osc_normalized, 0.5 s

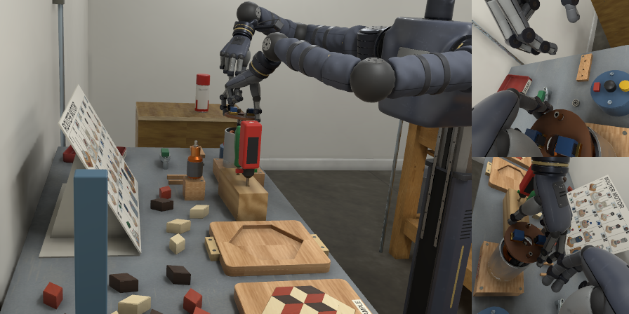R 481 -307 257, 0 0 -100, 66 75 0, 38, tips 15 21 124, 23 73 125, 6 73 125, -10 40 66, -22 39 60. L 518 -182 191, 0 0 -100, -48 88 0, 91, tips 15 6 124, 24 -101 126, 6 -99 125, -10 -43 56, -22 -42 51. Base. Camera 1144 1195 509, -39 -88 -28, -92 39 7

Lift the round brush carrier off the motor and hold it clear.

[0.000, 0.000, 0.000, 0.000, 0.000, 0.000, 0.22, 0.000, 0.000, 0.000, 0.000, 0.000, 0.000, 0.000, 0.000, 0.000, 0.000, 0.000, 0.000, 0.000, 0.000, 0.000, 0.007, -0.005, 0.091, 0.000, 0.000, 0.000, -0.59, 0.000, 0.000, 0.000, 0.000, 0.000, 0.000, 0.000, 0.000, 0.000, 0.000, 0.000, 0.000, 0.000, 0.000, 0.000, 0.000, 0.000, 0.000]
